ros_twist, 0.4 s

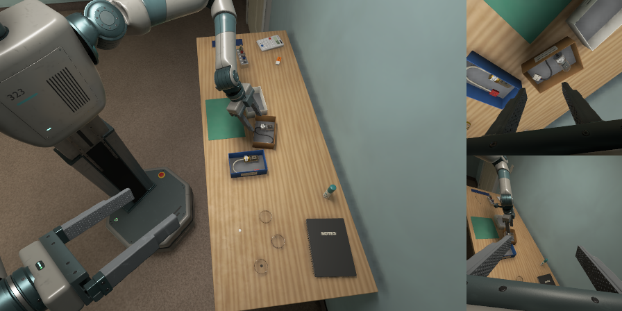R 596 -55 1448, 5 95 -32, 90 10 42, 128. L 454 503 1003, 36 25 -90, -19 96 19, 70. Camera 798 -62 1864, -32 38 -87, 78 62 -1

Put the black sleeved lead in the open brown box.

right_twist: {linear: {x: 0.002, y: 0.001, z: -0.001}, angular: {x: 0.00, y: 0.00, z: 0.00}}
right_gripper: {position: 0.128}
left_twist: {linear: {x: 0.001, y: 0.000, z: -0.001}, angular: {x: 0.00, y: 0.00, z: 0.00}}
left_gripper: {position: 0.070}
